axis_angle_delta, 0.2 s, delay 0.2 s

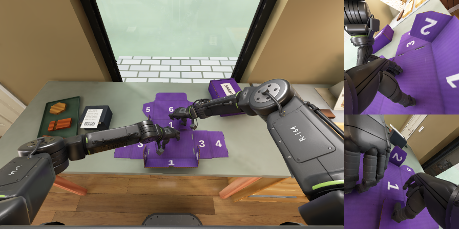R 576 -26 876, 7 11 -99, 46 88 13, 24, tips 14 14 90, 14 64 92, 6 37 63, -8 34 56, -18 33 50. L 457 6 874, 1 -1 -100, -58 82 -1, 69, tips 13 3 104, 18 -78 106, 3 -80 105, -10 -81 102, -23 -81 89. Base. Head 0 52. Camera 125 0 1520, 62 0 -79, 0 -100 0

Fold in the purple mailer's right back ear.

right position: 0.0 -2.8 2.5; rotation: -0.24 0.13 0.96 10.1; gripper: 1.7; thumb: 0.0 0.3 0.0; index: 0.0 -0.7 0.0; middle: 0.0 0.0 0.0; little: 0.0 0.0 0.1
left position: 0.0 0.2 -1.1; rotation: 0.83 0.56 0.03 0.8; gripper: 6.8; thumb: -0.1 -0.2 0.0; index: 0.0 -0.1 0.0; middle: 0.0 0.0 0.1; ring: 0.0 0.0 0.0; little: 0.0 -0.1 0.0
